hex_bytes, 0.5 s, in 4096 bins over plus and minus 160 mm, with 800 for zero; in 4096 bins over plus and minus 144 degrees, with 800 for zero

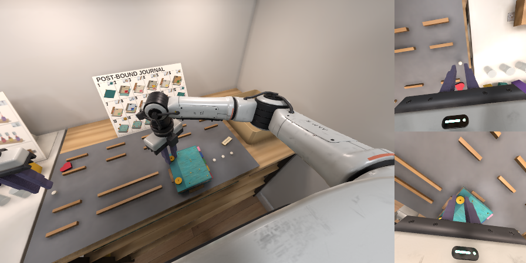R -107 469 292, 0 100 0, 60 0 80, 25. L -528 453 169, -1 100 0, -92 0 -40, 25. Base. Camera 527, 0 73 69, 100 0 0

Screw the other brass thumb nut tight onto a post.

8058028037FC7FAB85DF6800800800800800800CDF800800800
